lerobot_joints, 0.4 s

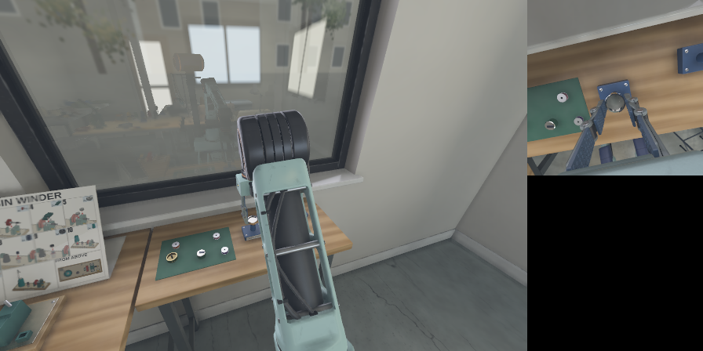R joints 5 31 -9 86 5 64 -12, 559 -112 88, 0 0 -100, -6 -100 0, 40. Torso joints 228. Base. Camera 4 97 592, 80 -37 -48, -42 -91 0
{"j1.pos": 5.2, "j2.pos": 30.8, "j3.pos": -9.4, "j4.pos": 86.2, "j5.pos": 5.2, "j6.pos": 63.5, "j7.pos": -12.0, "grip.pos": 29, "t1.pos": 227.8, "forward.pos": 0.0, "left.pos": 0.0, "turn_left.pos": 0.0}

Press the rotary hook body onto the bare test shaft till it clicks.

{"j1.pos": 5.4, "j2.pos": 30.1, "j3.pos": -9.2, "j4.pos": 84.7, "j5.pos": 4.9, "j6.pos": 65.8, "j7.pos": -12.8, "grip.pos": 22, "t1.pos": 228.3, "forward.pos": -0.1, "left.pos": 0.1, "turn_left.pos": 0.0}
